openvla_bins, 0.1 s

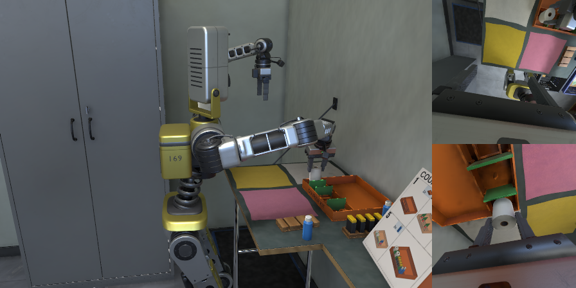R 422 102 1515, -2 81 59, -99 6 -12, 47. L 202 -214 1567, 1 95 31, 9 31 -95, 110. Base. Camera 674, -1 -95 -31

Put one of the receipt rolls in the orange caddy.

128 130 128 128 128 128 98 128 128 128 128 128 128 255 128 128 128
